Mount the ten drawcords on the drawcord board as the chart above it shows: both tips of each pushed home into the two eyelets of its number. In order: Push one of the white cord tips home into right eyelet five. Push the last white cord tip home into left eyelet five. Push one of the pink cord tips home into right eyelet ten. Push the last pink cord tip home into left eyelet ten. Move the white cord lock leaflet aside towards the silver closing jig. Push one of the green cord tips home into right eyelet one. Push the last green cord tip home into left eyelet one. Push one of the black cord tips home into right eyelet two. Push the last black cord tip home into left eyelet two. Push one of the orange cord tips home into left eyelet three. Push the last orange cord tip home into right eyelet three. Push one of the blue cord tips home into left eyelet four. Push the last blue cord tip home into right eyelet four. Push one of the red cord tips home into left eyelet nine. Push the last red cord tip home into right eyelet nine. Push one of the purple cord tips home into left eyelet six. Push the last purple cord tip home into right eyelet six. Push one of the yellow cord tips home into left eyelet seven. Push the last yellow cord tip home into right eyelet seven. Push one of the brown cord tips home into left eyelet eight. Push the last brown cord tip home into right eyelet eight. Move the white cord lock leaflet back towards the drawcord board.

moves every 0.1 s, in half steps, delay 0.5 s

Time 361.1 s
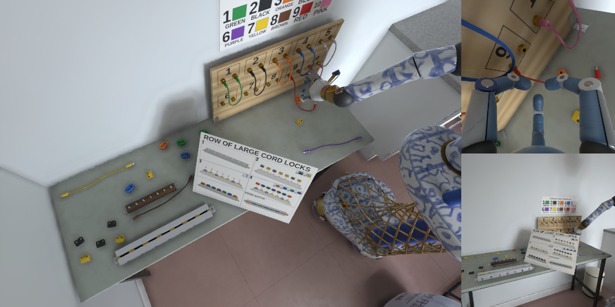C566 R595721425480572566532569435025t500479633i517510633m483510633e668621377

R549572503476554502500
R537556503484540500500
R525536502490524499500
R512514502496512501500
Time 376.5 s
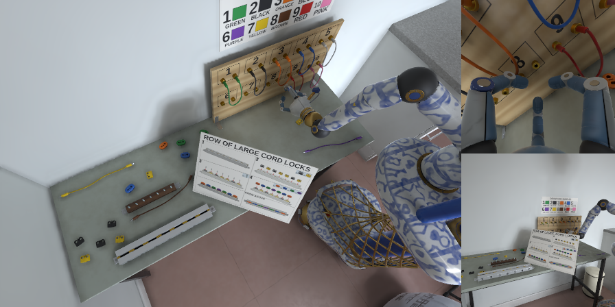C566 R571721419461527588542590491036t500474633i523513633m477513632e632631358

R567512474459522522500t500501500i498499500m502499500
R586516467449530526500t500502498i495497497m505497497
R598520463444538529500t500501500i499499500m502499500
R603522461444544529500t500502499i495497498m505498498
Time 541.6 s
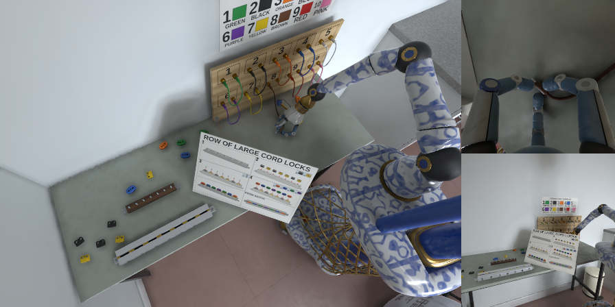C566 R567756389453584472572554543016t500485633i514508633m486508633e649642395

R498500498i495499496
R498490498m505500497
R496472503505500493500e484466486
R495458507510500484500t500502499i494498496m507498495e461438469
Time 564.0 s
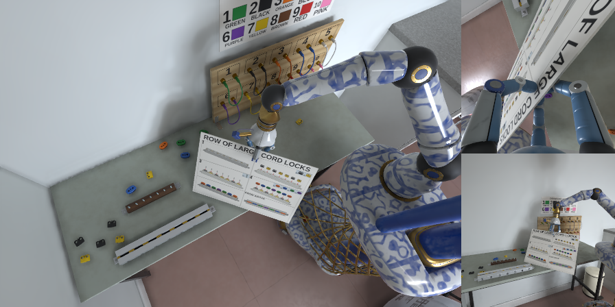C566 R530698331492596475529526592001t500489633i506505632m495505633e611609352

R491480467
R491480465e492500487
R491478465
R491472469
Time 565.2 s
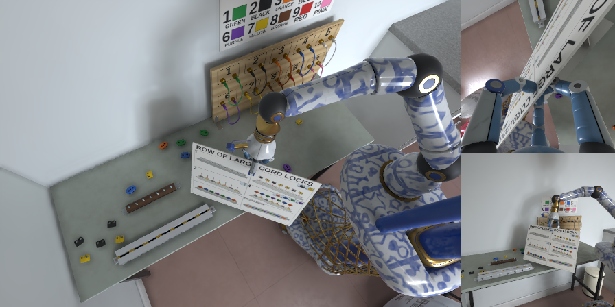C566 R525682314492597475529526592000t500490633i506505632m495504632e610606343

hold
R503498506500498500500
R504498514500496500500
R507498523500492500500
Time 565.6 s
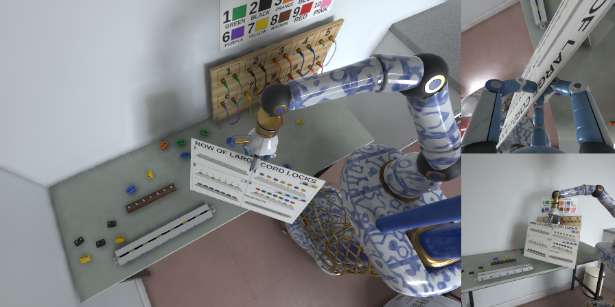C566 R525677314492597475529526592000t500490633i506505632m495504632e610605342

R509498535500488500500
R513498545500486500500
R513498549500486500500
R513498547500486500500
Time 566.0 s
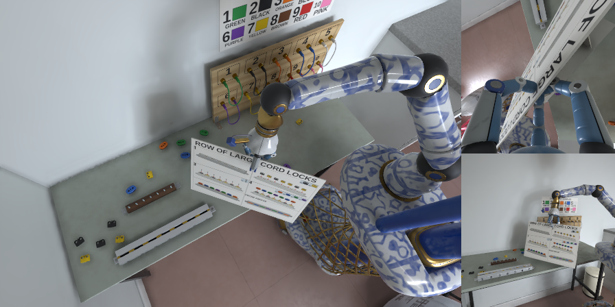C566 R526677316493597475528526593000t500490633i506505632m495504632e610605343

R510498541500488500500
R508498529500490500500e503510520
R505498518500494500500e500508514
R503498508
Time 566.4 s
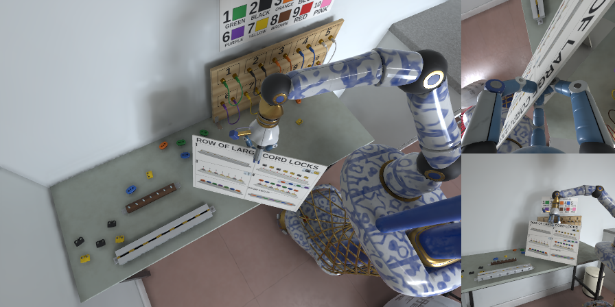C566 R528677324495597475519526595000t500490633i506505632m495504632e612606347

hold
hold
hold
B503507500
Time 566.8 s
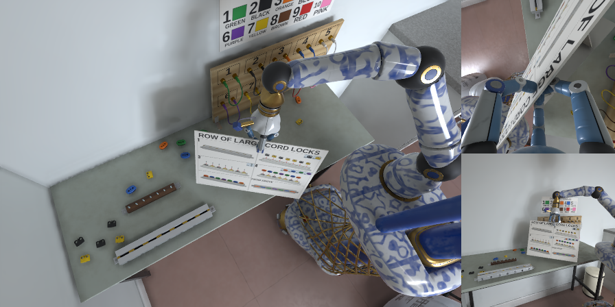C566 R529677331496597474512526596000t500490633i506505632m495504632e613607350

B508518500
B510524500
B508518500
hold
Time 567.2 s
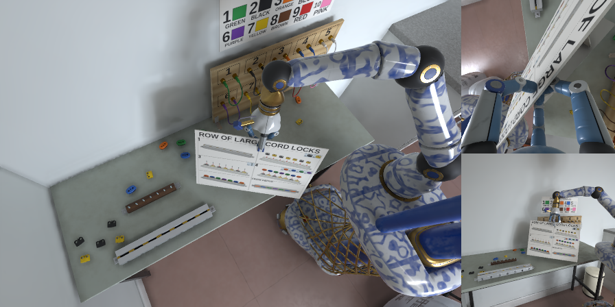C566 R529677331497597474512526596000t500490633i506505632m495504632e613607350

hold
hold
R498498500
hold
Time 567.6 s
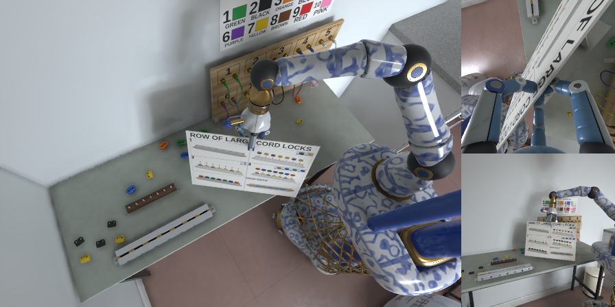C566 R520677332497597474512526596000t500490633i506505632m495504632e604607351

hold
hold
hold
R503498506500498500500
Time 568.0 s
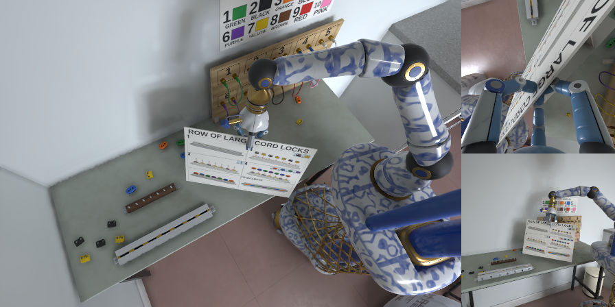C566 R521677332497597475512526596000t500490633i506505632m495504632e604607351

R508498511500494500500
R511498523500488500500
R517496532500482500500
R523496543502476500500
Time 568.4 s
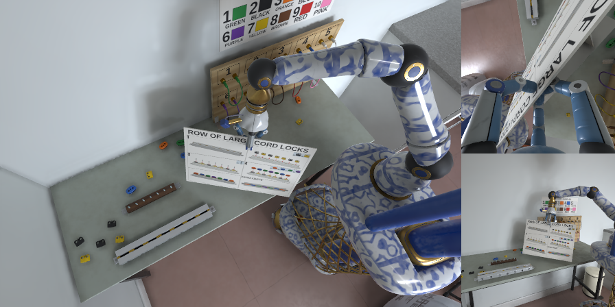C566 R521677332497597475512526596000t500490633i506505632m495504632e604607351

R528498554502472500500
R531498562500468498500
R532498566500464498500
R532498566500464498500
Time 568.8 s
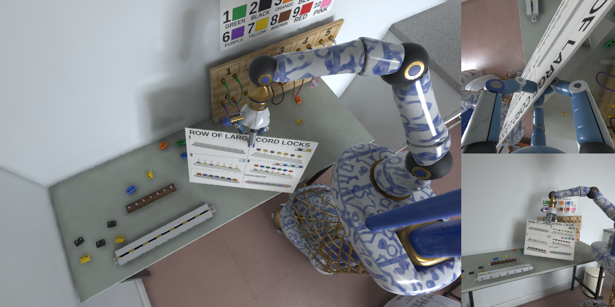C566 R523677336499597474504526597000t500490633i506505632m495504632e605607353

R531500562500464498500
R528506554500466498500
R523514547500470500500
R515522534500476500500
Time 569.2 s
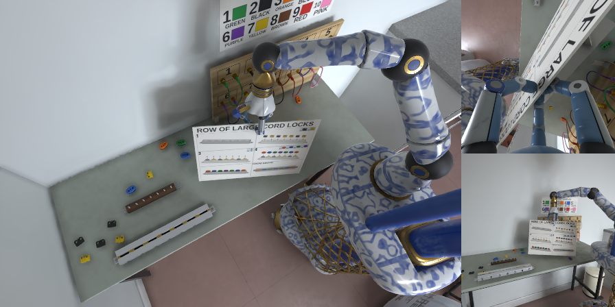C566 R529677349504597475482525595000t500490633i506505632m495504632e608609358

R510530525500482498500
R504534514500490498500e494520517
R499536510
R497532510500498500500
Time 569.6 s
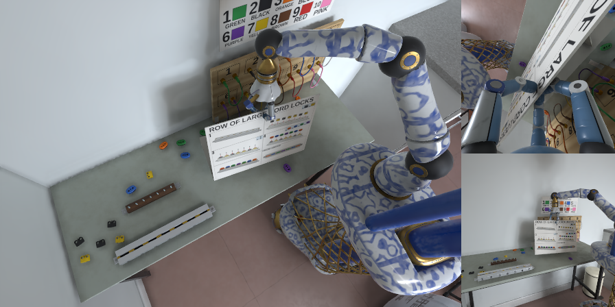C566 R535678361510597477459525588000t500490633i506505632m495504632e609612363

R494528513
R490524518
R487518522
R485514524
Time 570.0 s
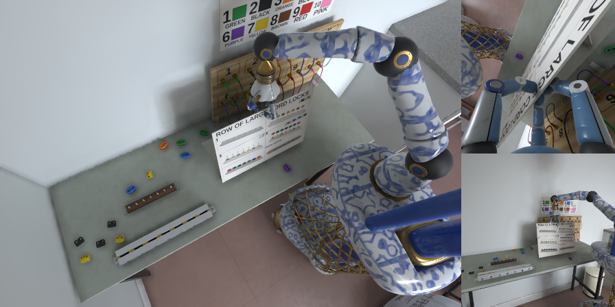C566 R536686365513597478452526584000t500490633i506505632m495504632e608615367

R486514526
R486514526
R486514526
R487514522
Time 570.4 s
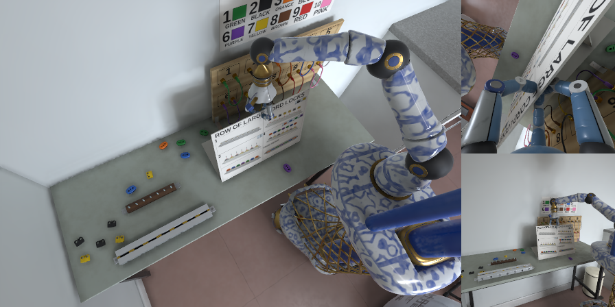C566 R534691368513597477451526583000t500490633i506505632m495504632e606620368

R489514520
R490512516t500510493
R492510511
R495506507
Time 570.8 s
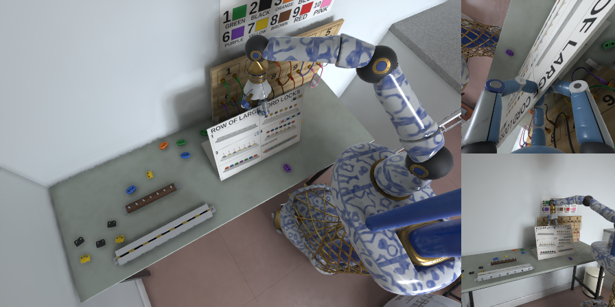C566 R531694374513596477451526583000t500490632i506505632m495505632e601626369

R497504505
hold
hold
hold
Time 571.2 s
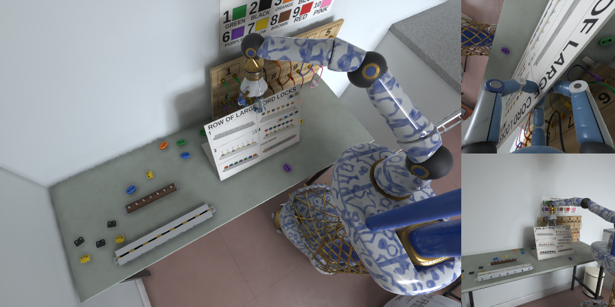C566 R529696378513596477451527583001t500490632i506505632m495505632e598630369

R500498500500500500500
hold
hold
hold
R500498500500500500500
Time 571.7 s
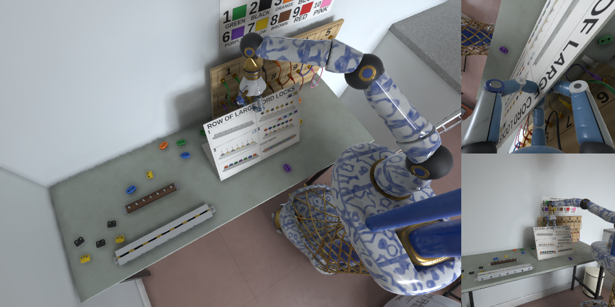C566 R528696379513596477451526583001t500490632i506505632m495505632e598631368

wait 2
Ri489492489m511491488
R500500500i490492490m510491489
R500502500502500502500t500503496i498496494m502496493
R500502498t500491499i511503499m489503499
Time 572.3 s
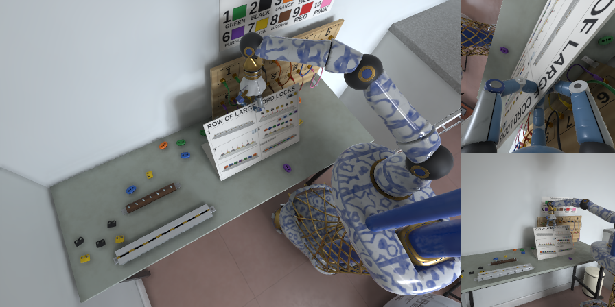C566 R528696379514596476452527583001t500490632i506505632m495505632e597632368

R502502498502500502500t500484502i519508501m480508501
Rt500483503i520509502m480509502
Rt500490502i516508502m483509502
Rt500497500i510505501m490506500
Rt500500499i505503501
R500498500i501501500m502499500
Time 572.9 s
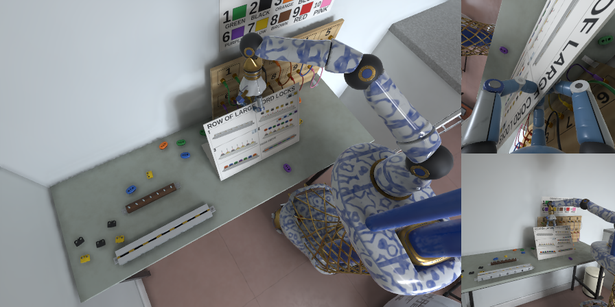C566 R528697379513596477451526583008t500486631i510506630m491505630e598631369

Ri499500500m505497500
Ri497499500
Ri495498500m505497500
Ri495497500m505498500
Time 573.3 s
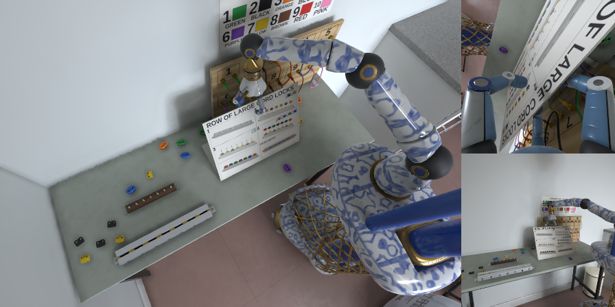C566 R528697379513597478451526583045t500473633i528515633m472516633e598630369

hold
Rm503498499
R500498500
hold
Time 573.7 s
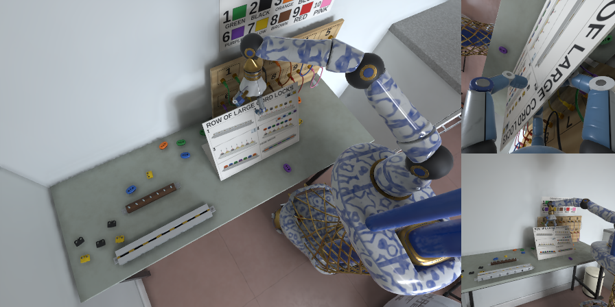C566 R528697379513597478451526583043t500473633i527516633m475514633e598630369

R500498500m500499499
R500494500
R498482502
R497470507m499500500
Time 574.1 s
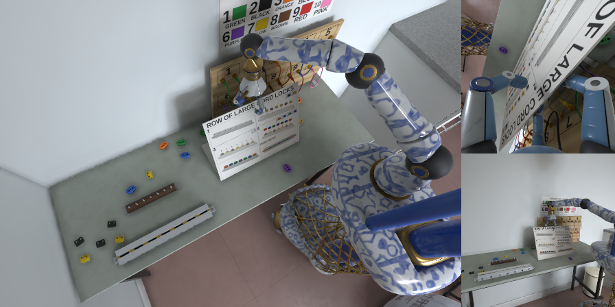C566 R528697379513597478451526583037t500473633i523513633m479513633e598630369

R496452511
R494442513m499500500
R493448509m499500500
R497464507
R499482504
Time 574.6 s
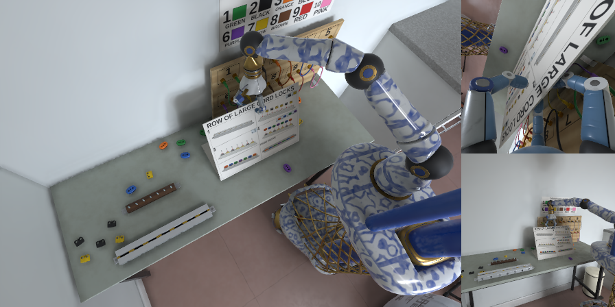C566 R528693379513597478451526583037t500473633i523513633m479513632e597630368

hold
hold
hold
R501498490t500497500i503502500m497502500
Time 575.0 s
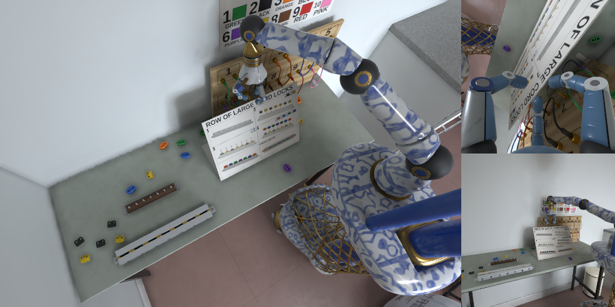C566 R526683381513597478451526583037t500473633i523513633m477513632e593632364

R499496478t500493503i507504504m492505504
R500492458t500491506i509505506m491506507
R501490437t500493505
R500488419m496502503
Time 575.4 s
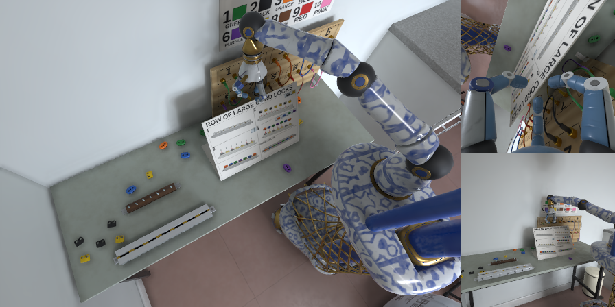C566 R526682382513597478451526583037t500473633i523513633m477513632e592633363

R499486409t500498501
R498484405t500498501e516462484
R499484407t500499500
R500486417t500500499
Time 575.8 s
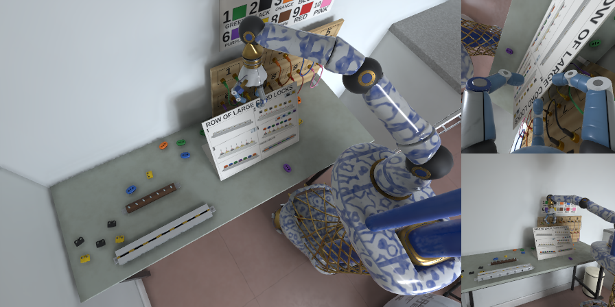C566 R526681373513597478451526583056t500465638i531518638m469518638e596626363

R497488428t500500501
R498492448t500500501
R499494468
R502498486
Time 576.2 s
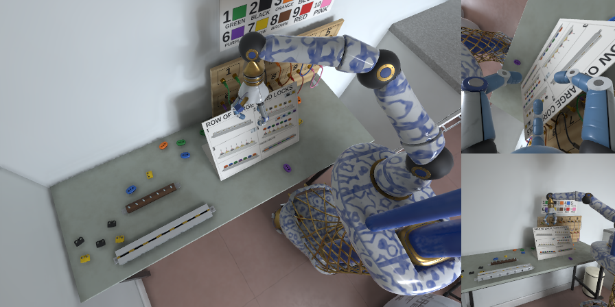C566 R526678354513597478451525584059t500463639i532518639m468519639e599618359

hold
hold
hold
hold
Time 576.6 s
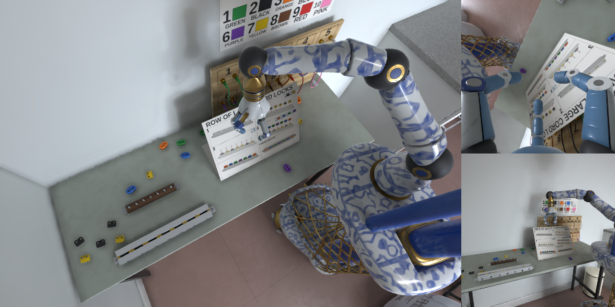C566 R526676342513597478451526584059t500463639i532518639m467519639e599614355

R500498500
hold
hold
R500500500
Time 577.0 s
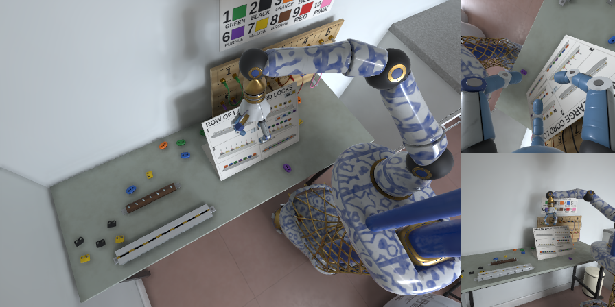C566 R526676341513597478451526583059t500463639i532518639m467519639e600614355

hold
hold
hold
hold
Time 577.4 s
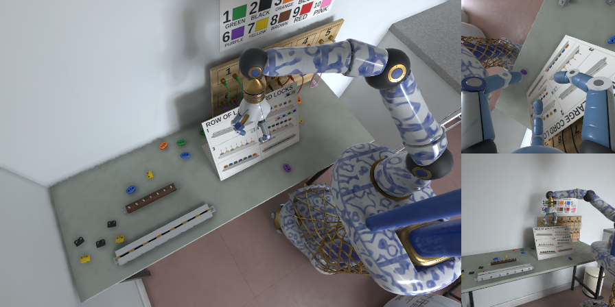C566 R526676341513597478451526583059t500463639i532518639m467519639e599614355

hold
hold
hold
hold
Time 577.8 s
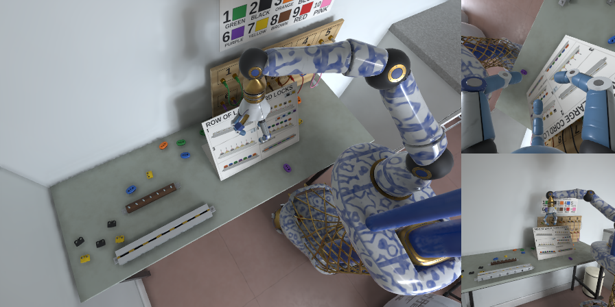C566 R526676341513597478451526583059t500463639i532518639m467519639e599614355

done
